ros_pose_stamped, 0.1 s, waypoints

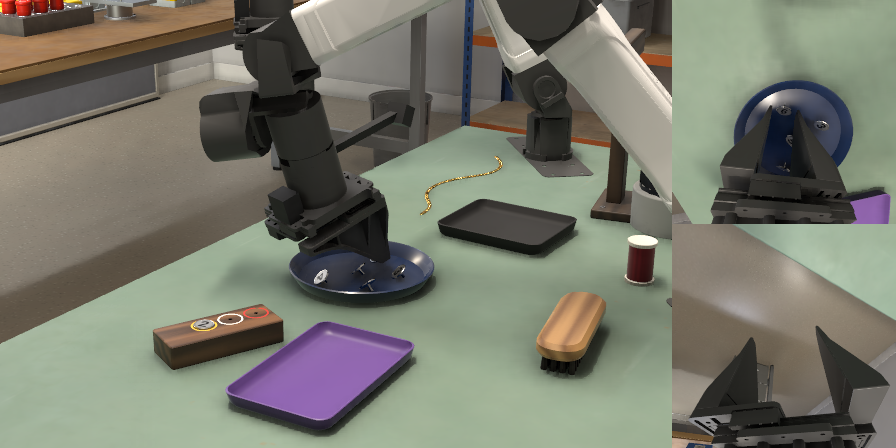R 398 -294 119, -1 2 -100, 5 100 2, 75. L 365 75 21, -26 -14 -95, -48 88 0, 29. Camera 535 1170 448, -11 -93 -34, -99 12 -1
right_pose: {position: {x: 0.3979, y: -0.2940, z: 0.1186}, orientation: {x: -0.024, y: -1.000, z: -0.012, w: 0.007}}
right_gripper: {position: 0.0750}
left_pose: {position: {x: 0.3650, y: 0.0750, z: 0.0207}, orientation: {x: 0.244, y: -0.958, z: 0.037, w: 0.147}}
left_gripper: {position: 0.0293}

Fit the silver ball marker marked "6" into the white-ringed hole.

right_pose: {position: {x: 0.3979, y: -0.2939, z: 0.1186}, orientation: {x: -0.024, y: -1.000, z: -0.012, w: 0.007}}
left_pose: {position: {x: 0.3649, y: 0.0752, z: 0.0214}, orientation: {x: 0.245, y: -0.958, z: 0.036, w: 0.146}}
left_gripper: {position: 0.0077}
